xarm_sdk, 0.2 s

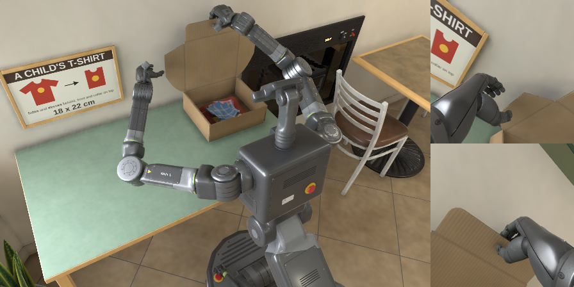R 733 -123 442, 64 -1 -77, 77 0 64, 5, tips 16 38 122, 21 57 124, 4 58 124, -13 56 122, -28 65 109. L 693 182 311, 41 -87 -26, -91 -42 0, 46, tips 15 -16 124, 21 -78 126, 4 -78 125, -12 -78 121, -27 -81 110. Base. Camera -514 648 1157, 59 -39 -71, -51 -86 4
right.set_servo_cartesian([732.6, -122.6, 441.9, 140.0, 0.2, 89.7])
right.set_gripper_position(40)
right.move_thumb(15.8, 38.0, 122.5)
right.move_index(20.6, 56.8, 123.9)
right.move_middle(3.9, 58.4, 123.9)
right.move_ring(-12.9, 56.2, 122.0)
right.move_little(-27.7, 65.2, 109.3)
left.set_servo_cartesian([693.1, 182.4, 310.9, 179.4, -74.8, -64.4])
left.set_gripper_position(412)
left.move_thumb(15.0, -16.3, 124.3)
left.move_index(20.8, -77.6, 125.6)
left.move_middle(4.1, -78.0, 125.2)
left.move_ring(-12.0, -78.2, 121.3)
left.move_little(-27.4, -80.7, 109.5)
base.move(0.0, 0.0, 0.0)

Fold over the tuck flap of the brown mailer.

right.set_servo_cartesian([726.5, -121.9, 439.5, 136.5, 0.2, 89.2])
right.set_gripper_position(0)
right.move_thumb(16.6, 42.8, 121.1)
right.move_index(20.2, 54.2, 123.1)
right.move_middle(3.9, 58.3, 123.9)
right.move_ring(-12.6, 53.9, 121.1)
right.move_little(-27.7, 63.7, 109.5)
left.set_servo_cartesian([693.2, 182.6, 310.8, 179.4, -74.7, -64.4])
left.move_thumb(15.1, -16.2, 124.3)
left.move_index(20.7, -78.1, 125.5)
left.move_middle(4.1, -78.3, 125.2)
left.move_ring(-12.0, -78.5, 121.3)
base.move(-0.1, 0.1, 0.0)
